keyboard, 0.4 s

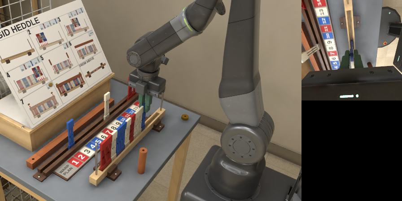R 41 668 903, 0 100 1, 86 0 -51, 11. Base. Camera 801, 5 58 81, 100 -9 0

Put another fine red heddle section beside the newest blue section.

> r33 w1
